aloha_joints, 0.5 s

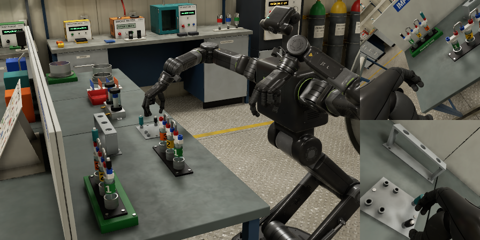R joints 121 76 -116 113 71 -58 43, 487 -363 76, 0 1 -100, 100 -1 0, 37, tips 15 21 124, 24 72 125, 6 72 125, -10 41 66, -21 39 59. L joints 134 77 -79 136 100 -99 60, 308 274 257, 0 0 -100, -100 0 0, 56, tips 15 -11 125, 24 -82 125, 7 -82 125, -10 -40 66, -21 -39 60. Torso joints 252. Base. Camera 1013 1321 706, -34 -87 -36, -93 37 -3
[2.342, 1.339, -1.379, 2.375, 1.752, -1.730, 1.050, 0.58, 0.015, -0.011, 0.125, 0.024, -0.082, 0.125, 0.007, -0.082, 0.125, -0.010, -0.040, 0.066, -0.021, -0.039, 0.060, 2.108, 1.322, -2.029, 1.965, 1.246, -1.010, 0.759, 0.38, 0.015, 0.021, 0.124, 0.024, 0.072, 0.125, 0.006, 0.072, 0.125, -0.010, 0.041, 0.066, -0.021, 0.039, 0.059, 0.252, 0.000, 0.000, 0.000]

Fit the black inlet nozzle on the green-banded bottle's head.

[2.342, 1.339, -1.379, 2.375, 1.752, -1.730, 1.050, 0.59, 0.015, -0.011, 0.125, 0.024, -0.083, 0.125, 0.007, -0.082, 0.125, -0.010, -0.040, 0.065, -0.021, -0.039, 0.060, 2.106, 1.314, -2.028, 1.964, 1.242, -1.009, 0.767, 0.38, 0.015, 0.020, 0.124, 0.024, 0.073, 0.125, 0.006, 0.073, 0.125, -0.010, 0.041, 0.065, -0.021, 0.040, 0.059, 0.252, 0.000, 0.000, 0.000]
